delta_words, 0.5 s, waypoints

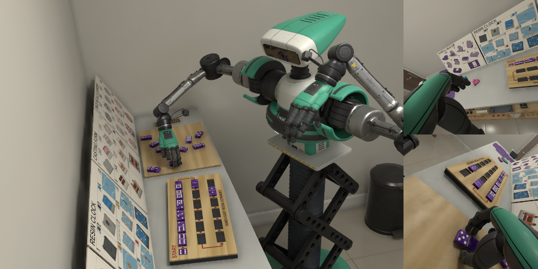R -180 967 1629, 3 100 -2, 27 -3 -96, 36, tips 14 21 124, 24 72 125, 6 73 126, -10 41 66, -21 39 60. L 235 573 1092, -3 100 -1, 83 3 55, 96, tips 15 12 123, 21 -106 124, 4 -106 125, -13 -107 122, -28 -104 102. Base. Camera 992, -3 46 89, 100 7 0

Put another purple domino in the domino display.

R right 0 tipaway 0 close 27t501509501i500491500m500490500r500500499l500500500 L right 0 B500500500
